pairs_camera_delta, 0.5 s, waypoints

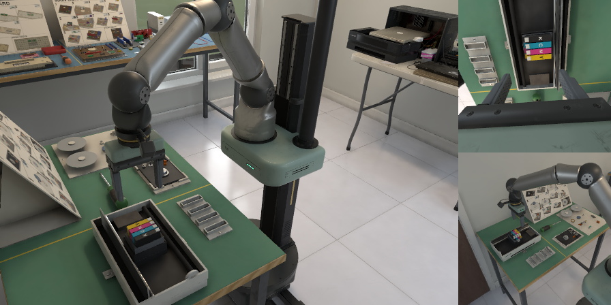R -196 77 815, -4 86 51, -82 27 -50, 80. Camera 677, 3 -85 -52

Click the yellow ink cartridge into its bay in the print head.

position x=+30 y=-61 z=+19 rotation rx=+0.2 ry=+0.2 rz=+0.0
